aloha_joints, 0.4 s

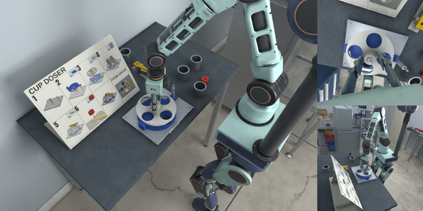R joints 1 22 35 122 -19 41 17, 375 192 88, 0 0 -100, 49 -87 0, 50. Torso joints 412. Base. Camera -51 682 959, 38 -45 -81, -77 -64 0
[0.018, 0.380, 0.606, 2.135, -0.331, 0.716, 0.299, 0.36, 0.412, 0.000, 0.000, 0.000]

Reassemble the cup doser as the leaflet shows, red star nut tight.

[0.064, 0.297, 0.649, 2.101, -0.248, 0.817, 0.228, 0.36, 0.412, 0.000, 0.000, 0.000]
